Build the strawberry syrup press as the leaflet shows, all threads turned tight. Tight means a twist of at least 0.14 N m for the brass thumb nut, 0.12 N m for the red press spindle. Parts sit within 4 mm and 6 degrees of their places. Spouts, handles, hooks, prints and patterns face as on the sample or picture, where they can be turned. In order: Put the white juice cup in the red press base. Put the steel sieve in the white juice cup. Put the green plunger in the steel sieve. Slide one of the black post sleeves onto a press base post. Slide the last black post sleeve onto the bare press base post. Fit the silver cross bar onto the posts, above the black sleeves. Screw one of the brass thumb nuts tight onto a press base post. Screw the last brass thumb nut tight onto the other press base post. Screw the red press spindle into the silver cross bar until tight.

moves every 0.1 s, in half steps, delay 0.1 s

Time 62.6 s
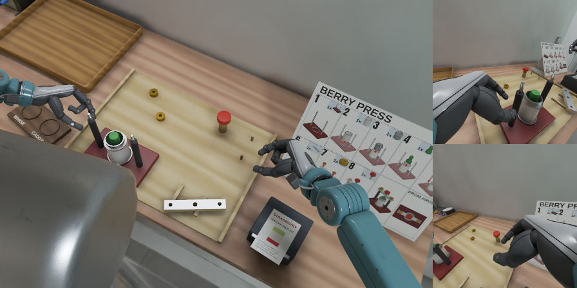C559 R534685348429567523530500595016t515525625i515568626m507544574e581647244 L424710388561566455439503421016t515475624i515432626m506457574e350646337

L494494505
hold
hold
hold
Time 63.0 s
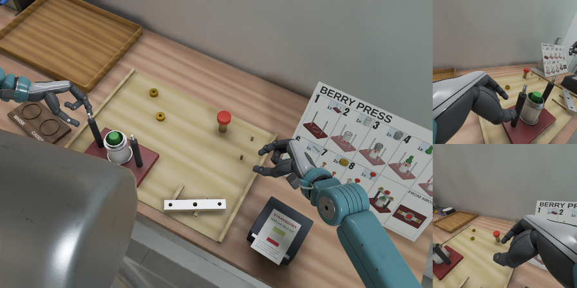C559 R534685348429567523530500595016t515525625i515568626m507544574e581647244 L423709389561566455439503421016t515475624i515432626m506457574e350645337

Lt500501500i500498500m500500501
Lt500509502i500489502m499499512
Lt500522502i501479502m498490532
Lt500532499i502470499m497461546
Lt500529497i505474497m498441538
Li505484497m500455520
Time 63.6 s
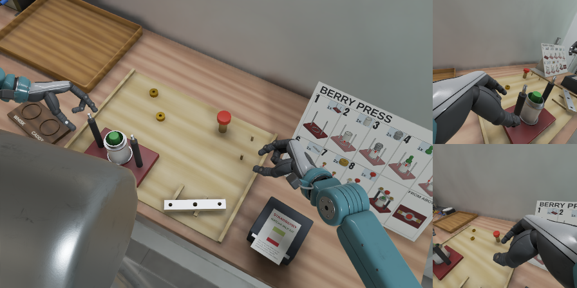C559 R534685348429567523530500595016t515525625i515568626m507544574e581647244 L423709389561566455439503421064t515499626i516405627m504436616e350646337

Li504493498m501474502
Lm501488499
hold
Lm500495500
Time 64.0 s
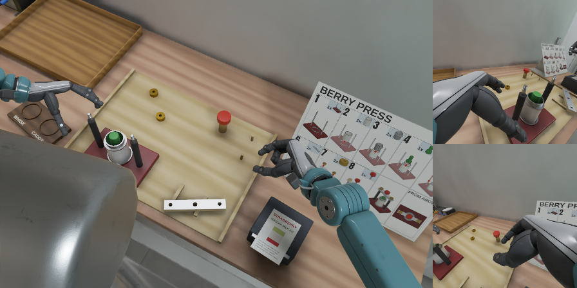C559 R534685348429567523530500595016t515525625i515568626m507544574e581647244 L423709389561566455439503421096t515512623i521395624m504398625e350646337

L505492496500498503500t500495501i500509501m500509500
L517478489501494504500t500490501i500515501m500512500
L528462481503490508500t500486501i500515501m500512500
L539450472503486510500t500487500i500512500m500512500
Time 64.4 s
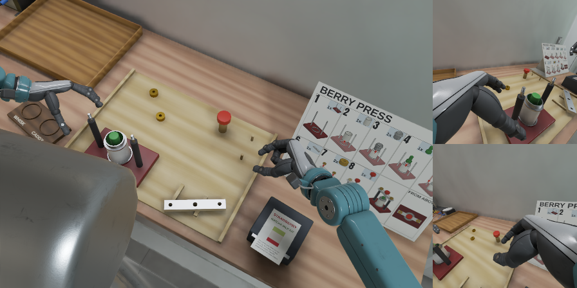C559 R534685348429567523530500595016t515525625i515568626m507544574e581647244 L424707388561567457440502420090t515507624i521403625m504402625e349643336

L541450471501486512500t500488500i500512500m500512500
L536460474502488509500t500488500i500512500m500512500
L530468479503490508500t500487500i500510500m500512500
L528472481501492507500t500490500i500505500m500505500
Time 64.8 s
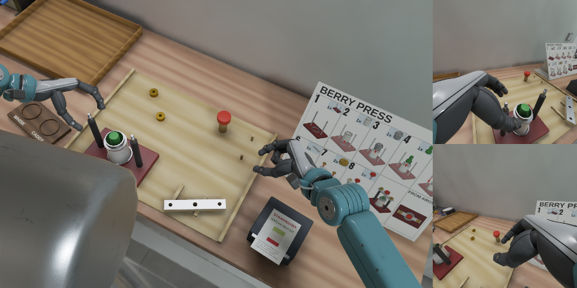C559 R534685348429567523530500595016t515525625i515568626m507544574e581647244 L432697383559572464448500415059t515492624i521419625m504416625e345629337

L528472481501492507500t500497500i500503500m500505500
L528476481501490507500t500498500
L530480479501492504500i500503500m500502500
L528484481501492504500t499500500i500501500
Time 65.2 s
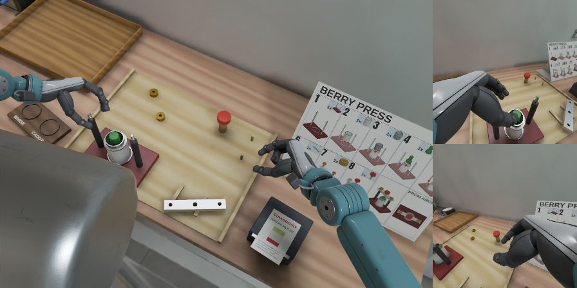C559 R534685348429567523530500595016t515525625i515568626m507544574e581647244 L438692379557576468453498412044t515483624i521424625m504424625e344624338

L528486481502492506500t500499500i500501500m500501500
L529486482502490506500t500499500i500499500
L532486480501490507500
L551486465501486512500
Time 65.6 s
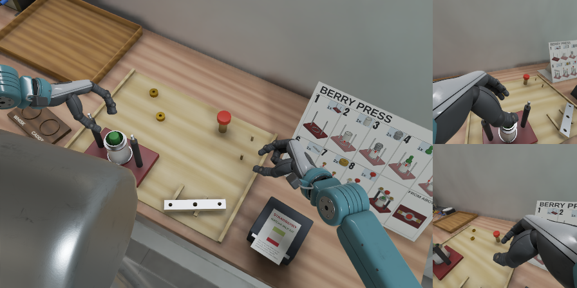C559 R534685348429567523530500595016t515525625i515568626m507544574e581647244 L445688374556579473460497409042t515482624i521426625m504425625e345627338

L575486449504480515500
L588488441507478515500e572624530
L591494441505478516500e606638534
L590504440504478518500e637638529
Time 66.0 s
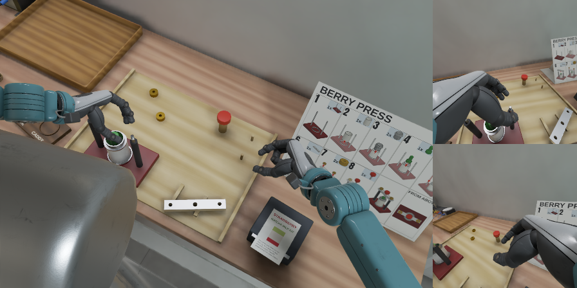C559 R534685348429567523530500595016t515525625i515568626m507544574e581647244 L458686365551584481471496404042t515482624i521425625m504425625e353643342

L588516441505476519500e659624518
L584532442504478518500e655600500
L576550445505480516500e639578483
L564570452504484515500e605560469
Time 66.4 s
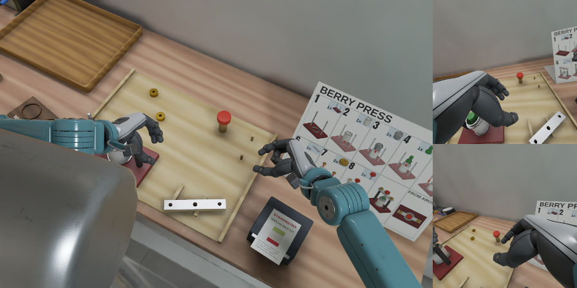C559 R534685348429567523530500595016t515525625i515568626m507544574e581647244 L476689354543590491487497401042t515482624i521425625m504425625e383668346

L553582464503486510500e576546464
L543588471502488509500e552536462
L536588474502490509500e542530462
L531576478502492506500e535524467
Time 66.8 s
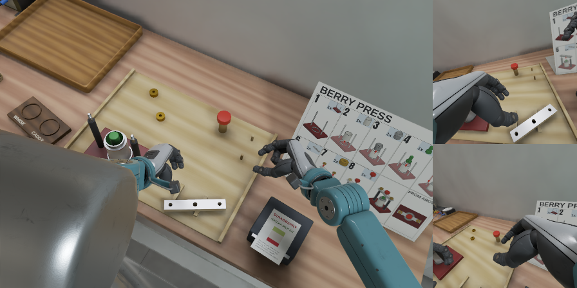C559 R534685348429567523530500595016t515525625i515568626m507544574e581647244 L489708345535594498499499400042t515482624i521425625m504425625e403680337

L524564481501494504500e529518472
L517548486501494504500
L513532490
L508520494
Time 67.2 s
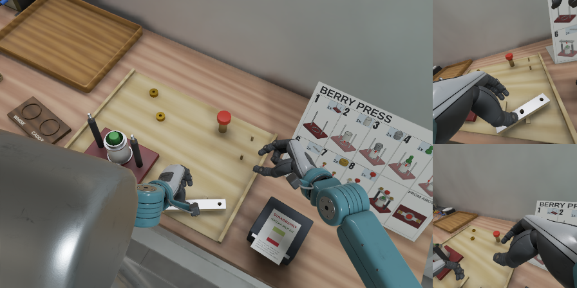C559 R534685348429567523530500595016t515525625i515568626m507544574e581647244 L493720342531595501504500400042t515482624i521425625m504425625e408683332

L503510498
L501504502
hold
L500500500
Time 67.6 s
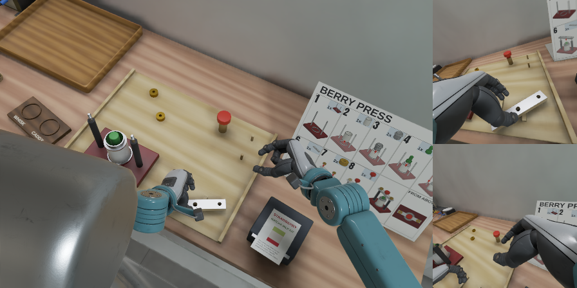C559 R534685348429567523530500595016t515525625i515568626m507544574e581647244 L494722341531595501504500400042t515482624i521425625m504425625e409684331

L500500500501498502500
hold
L500500500500500500500
hold
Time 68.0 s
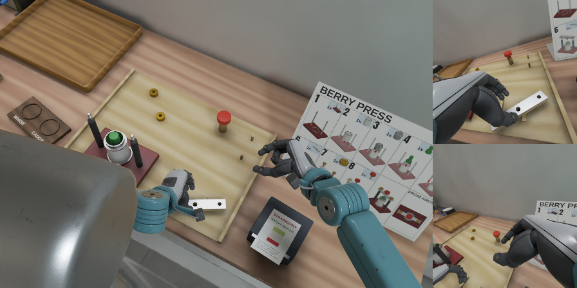C559 R534685348429567523530500595016t515525625i515568626m507544574e581647244 L494722341531595502505500400042t515482624i521425625m504425625e409684331

hold
L504512499
L508526501
L513538500
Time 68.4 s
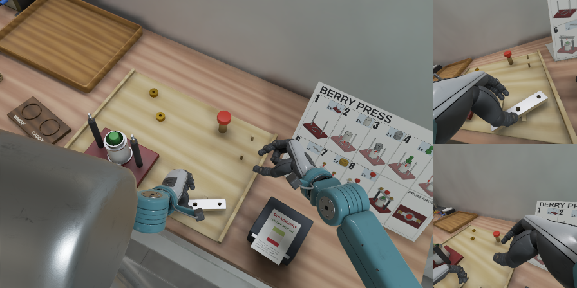C559 R534685348429567523530500595016t515525625i515568626m507544574e581647244 L494723341531595502505500400042t515482624i521425625m504425625e409684331

L514544502
L511540501e511502494
L508528501e509500498
L506514501
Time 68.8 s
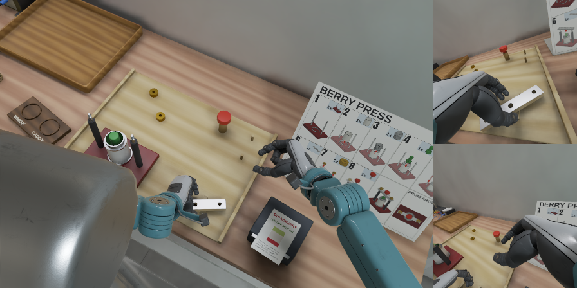C559 R534685348429567523530500595016t515525625i515568626m507544574e581647244 L497732341531595501505500400042t515482624i521425625m504425625e411685329

hold
hold
Lt500497500i500503500m500503500
Lt500495500i500505500m500505500
Lt500495500i500505500
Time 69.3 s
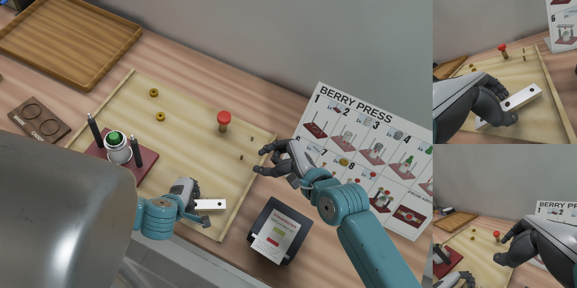C559 R534685348429567523530500595016t515525625i515568626m507544574e581647244 L498733341531595501505500400041t515481624i521426625m504426625e412685329

Lt500495500i500505500m500505500
Lt500495500i500505500m500505500
Lt500495500i500505500m500505500
Lt500494500i500505500m500505500
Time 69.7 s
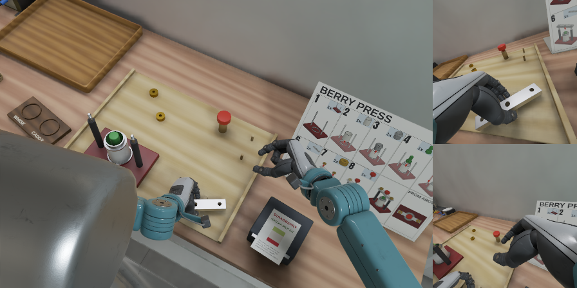C559 R534685348429567523530500595016t515525625i515568626m507544574e581647244 L498733341531595501505500400031t515478625i521432625m504432625e412685329

Lt500493500i500505500m500505500
Lt500492499i500505500m500505500
Lt500493499i500506500m500505500
Lt500492498i500502499m500501499
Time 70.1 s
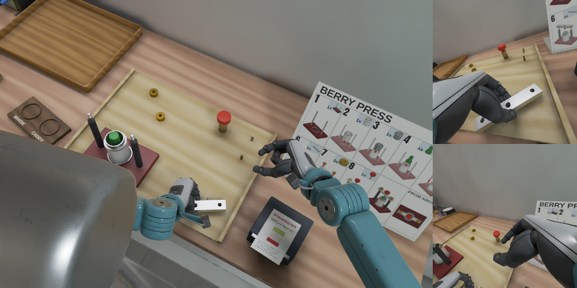C559 R534685348429567523530500595016t515525625i515568626m507544574e581647244 L498733341531595501504500400024t515476626i521438626m504438626e412685329

Lt501488497i500504498m500501498
Lt501486497
Lm500502499
Li500505499
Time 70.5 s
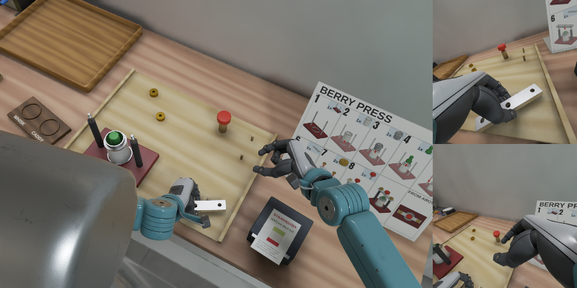C559 R534685348429567523530500595016t515525625i515568626m507544574e581647244 L498733341531595501504500400023t515476625i521438625m504438625e412685329

hold
hold
L500482503
L497462505
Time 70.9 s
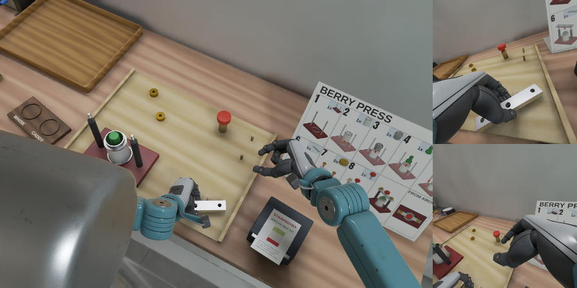C559 R534685348429567523530500595016t515525625i515568626m507544574e581647244 L498733341531595501505500400022t515475625i521438626m504437625e412685329

L489444509500506500500
L478434514500510500500e474482535
L466426524500516500500
L455422533500520500500
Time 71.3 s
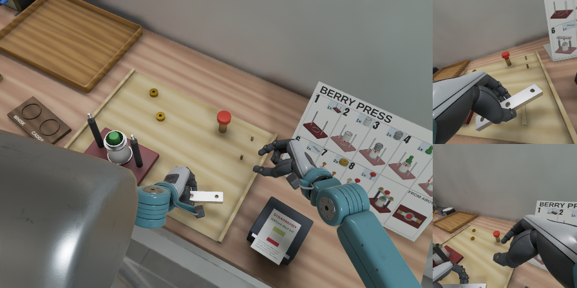C559 R534685348429566523530500595016t515525625i515568626m507544574e581647244 L494721343531595500500500400022t515474625i522438626m504437625e409683333

L447418536500522500500
L447416536500524500500e434452552
L447418536500524500500e433444550
L445420540500524500500e429438546
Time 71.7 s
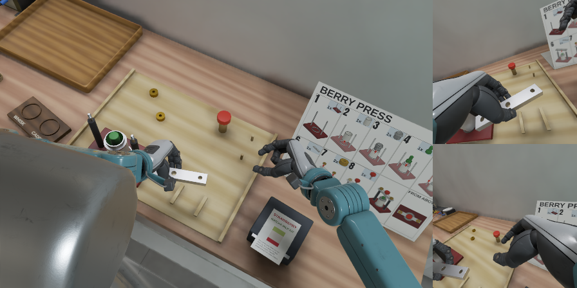C559 R534685348429566523530500595016t515525625i515568626m507544574e581647244 L484704351531595495483500401022t515474625i522437626m504437625e396675343

L438428544500522500500e419430536
L430438547500522500500
L424456552500520500500
L419476556500518500500
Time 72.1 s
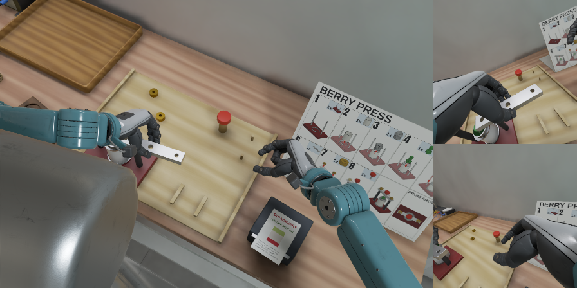C559 R534685348429566523530500595016t515525625i515568626m507544574e581647244 L470690360530595490467500406022t515474625i522437626m504437625e378660350

L419496556498514501500
L424508552498512501500
L435512546500510500500
L444512539502508499500
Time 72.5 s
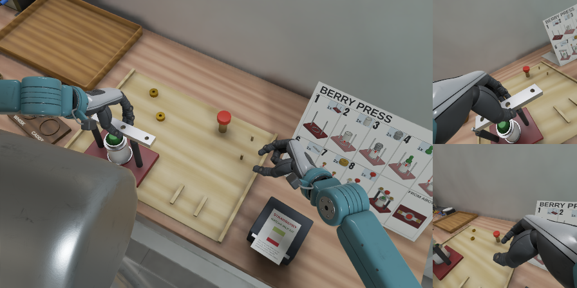C559 R534685348429566523530500595016t515525625i515568626m507544574e581647244 L453689371528595486457499409022t515474625i522437626m504437625e358643347

L458510528
L472506519500502500500
L486502511
L492502506
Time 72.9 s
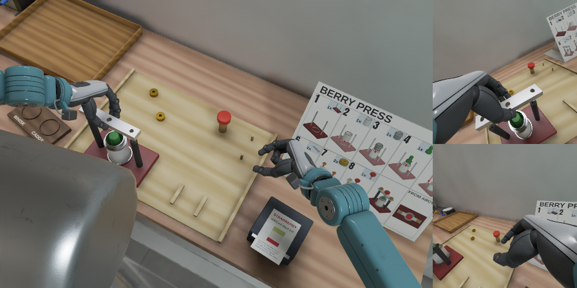C559 R534685348429567523530500595016t515525625i515568626m507544574e581647244 L446691377528595486454500411022t515474625i522437626m504437625e351635343

hold
hold
L500500500500502500500t502489498i499507498m500504499
hold
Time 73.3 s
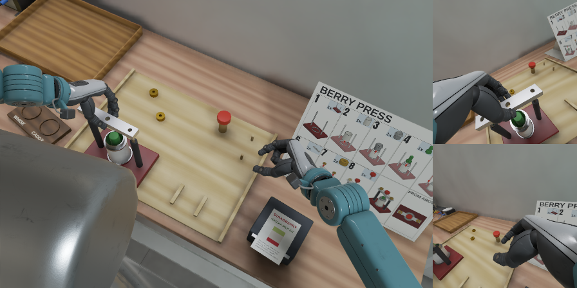C559 R534685348429567523530500595016t515525625i515568626m507544574e581647244 L445691377528595486454500411022t515474625i522437626m504437625e350634343

L500498500
hold
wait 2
L500502500
L502506499
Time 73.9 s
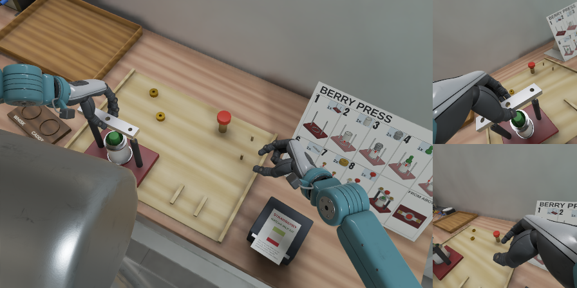C559 R534685348429567523530500595016t515525625i515568626m507544574e581647244 L445691377528595486454500411022t515474625i521437626m504437626e350634343

L502510499
L502510499
L500510500
L500512500
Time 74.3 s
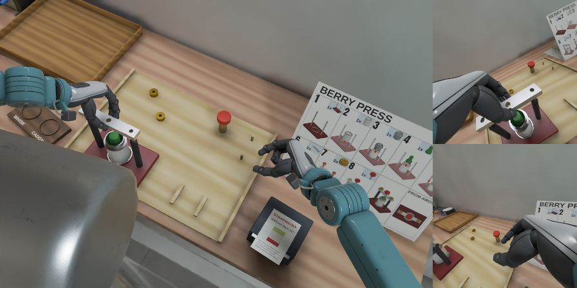C559 R534685348429567523530500595016t515525625i515568626m507544574e581647244 L445693377528595486454500411022t515474625i521437626m504437626e351635343

L500512500
L500510500
L500510500
L500510500
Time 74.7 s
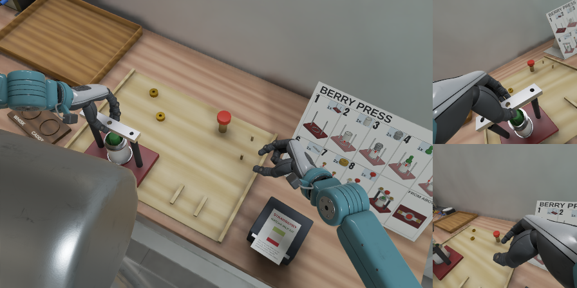C559 R534685348429567523530500595016t515525625i515568626m507544574e581647244 L445695377528595486454500411022t515474625i521437626m504437626e351636343

L500510500
L500510500
L500512500
L500512500
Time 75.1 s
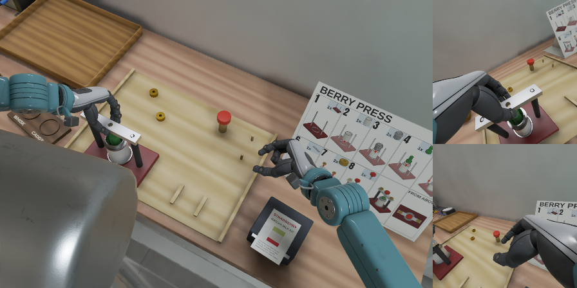C559 R534685348429567523530500595016t515525625i515568626m507544574e581647244 L445698377528595486454500411022t515474625i521437626m504437626e351637343

L500510500
L500508500
L500506500
hold
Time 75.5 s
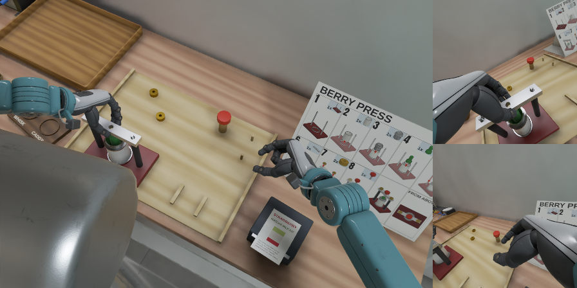C559 R534685348429567523530500595016t515525625i515568626m507544574e581647244 L445700377528595486454500411022t515474625i521437626m504437626e352639343

hold
L499500498
hold
Lt500490497
L500500500
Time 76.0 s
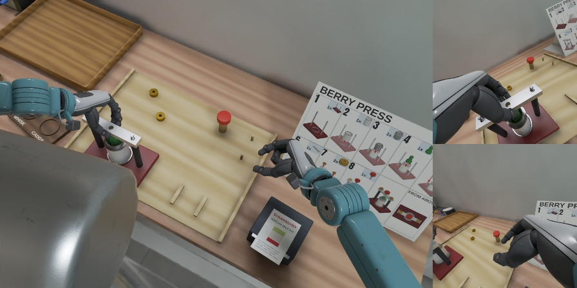C559 R534685348429567523530500595016t515525625i515568626m507544574e581647244 L445701377528595486454500411022t515474625i521437626m504437626e352639342

Lt500492498i500505498
Lt500497500i500502500m500501500
Lt500500501i500499500m500499500
Lt500501500i500498500m500498500
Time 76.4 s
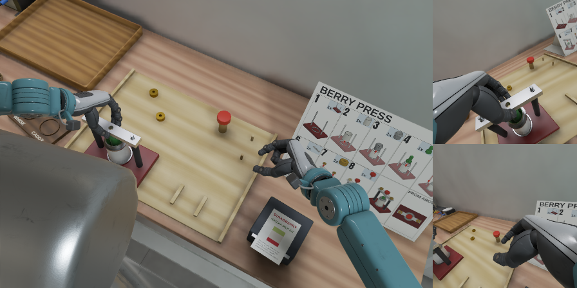C559 R534685348429567523530500595016t515525625i515568626m507544574e581647244 L445701377528595486454500411024t515476625i521437626m504437626e352639342

Lt501501500i500498500m500498500
Lt501502500i500497500m500497500
Lt500505500i500493500m500494500
Lt500505499i500492499m500492499
Lt500502499
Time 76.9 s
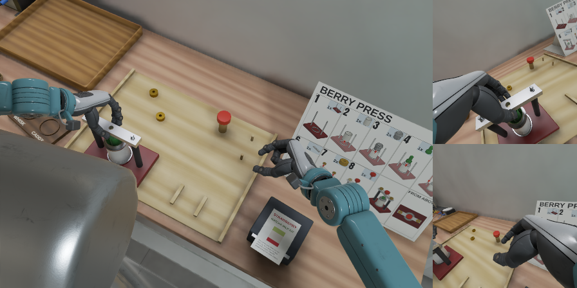C559 R534685348429567523530500595016t515525625i515568626m507544574e581647244 L445701377528595486454500411030t515478625i521433626m504433626e352639342

Lm500497500
Lt500499500i500499500
Lt500499500
hold
Li500501500
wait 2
L494480502
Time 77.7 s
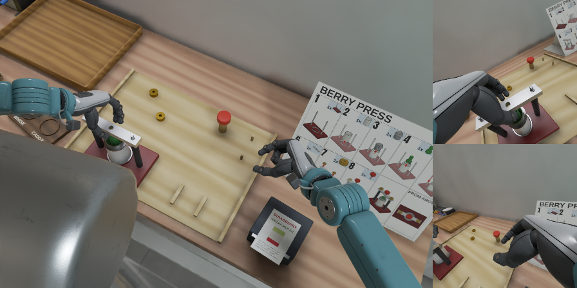C559 R534685348429567523530500595016t515525625i515568626m507544574e581647244 L445701377528595486454500411037t515479624i521428625m504427626e352639342

L491460507t500501500i500498500m500499500
L491448525501498504500
L499450541502496506500
L517468568504492512500e535518531
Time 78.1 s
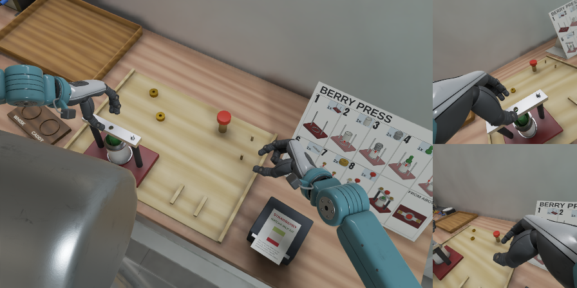C559 R534685348429567523530500595016t515525625i515568626m507544574e581647244 L444692380526596486455500411039t515480624i521426625m504426626e351635343

L532490589507488515500
L542508599506488518500
L542520599506488518500
L538538594507490515500
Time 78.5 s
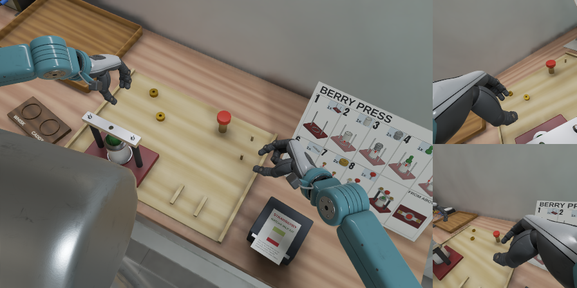C559 R534685348429567523530500595016t515525625i515568626m507544574e581647244 L450691399517598491462498408039t515480624i521426625m504426626e362642351

L536556588507490512500
L532572579507492512500
L528580572506494511500
L526584566507494509500
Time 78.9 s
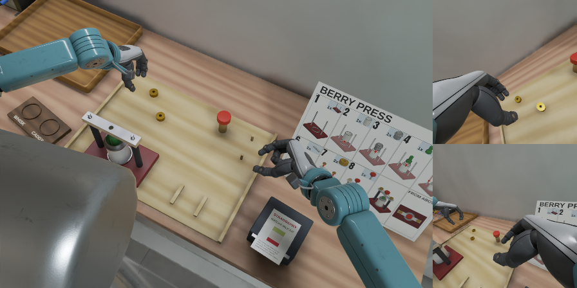C559 R534685348429567523530500595016t515525625i515568626m507544574e581647244 L457703417508600495467498405039t515480624i521426625m504426626e380651357

L524580563506494508500
L521570552505494506500
L517558545505496506500
L513544533504498505500
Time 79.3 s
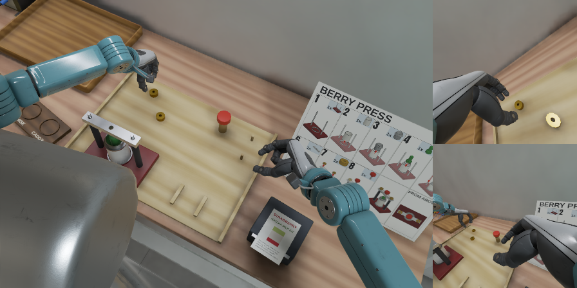C559 R534685348429567523530500595016t515525625i515568626m507544574e581647244 L462718429502600498471499404039t515480624i521426625m504426626e397656359

L507532522504498505500
L504520515
L502510509
hold
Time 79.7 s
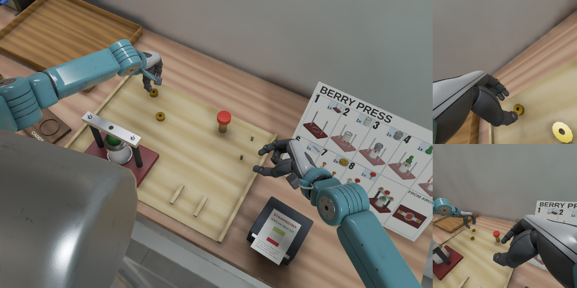C559 R534685348429567523530500595016t515525625i515568626m507544574e581647244 L463724433500600500472499404039t515480624i521426625m504426626e407657359

hold
hold
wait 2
L500514500
L500526500
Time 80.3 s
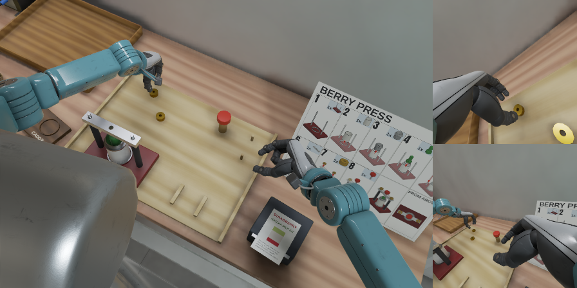C559 R534685348429567523530500595016t515525625i515568626m507544574e581647244 L463725434500600500473500404039t515480624i521426625m504426626e408657359

L500540500
L500546500
L500542500
L502528499
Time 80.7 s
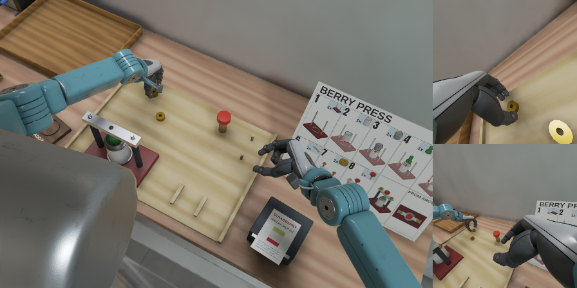C559 R534685348429567523530500595016t515525625i515568626m507544574e581647244 L463733434500600500472499404039t515480624i521426625m504426626e412659358

L502514499
hold
hold
Lt500497500i500502500m500503500
Lt500494500i500504500m500506500
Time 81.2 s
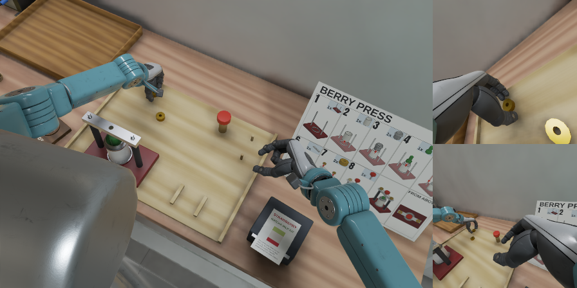C559 R534685348429567523530500595016t515525625i515568626m507544574e581647244 L463736433500600500472500404039t515480624i521426625m504426626e415660357

Li500504500
Lt500495500i500504500m500506500
Lt500496500i500504500m500506500
Lt500496500i500504500m500506500
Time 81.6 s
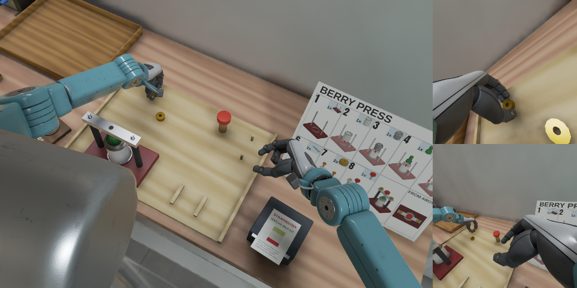C559 R534685348429567523530500595016t515525625i515568626m507544574e581647244 L463736433500600500472500404026t515473625i521431625m504434626e415660357

Lt500496500i500504500m500506500
Lt500500499i500504500m500500499
Li500504500
Li500504500
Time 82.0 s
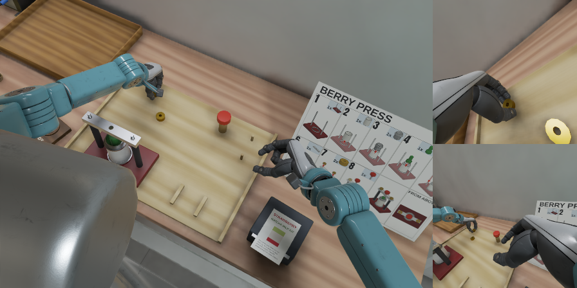C559 R534685348429567523530500595016t515525625i515568626m507544574e581647244 L463736434500600500472500404023t516473625i521435625m504436626e415660357

Lt500499500i500499500m500501500
L500500500t500494499i500501499m500502499
Lt500491499i500503499m500503500
Lt500493499i500503499
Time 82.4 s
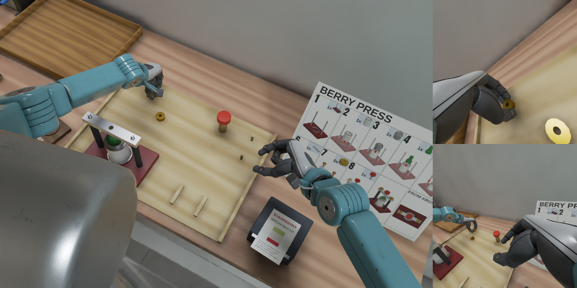C559 R534685348429567523530500595016t515525625i515568626m507544574e581647244 L463736434500600500472500404022t515473624i521436625m504436625e415660357

Li500504499m500503499
hold
Lt500493498i500505499m500504498
Lt500492498m500504499
